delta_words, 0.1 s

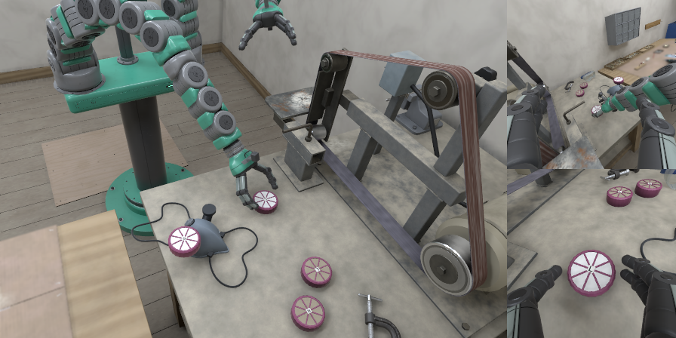R 94 769 681, 59 65 -48, -63 0 -78, 86, tips 0 -52 146, 12 51 147, -12 51 147. L 77 425 959, -1 27 -96, -96 28 9, 126, tips 0 75 145, 12 -74 147, -12 -74 147. Camera 1610, 6 70 71, 100 -8 0

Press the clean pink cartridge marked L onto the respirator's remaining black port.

R right 3 down 13 near 2 tipaway 0 close 14t500504500i500489500m500489500 L right 0
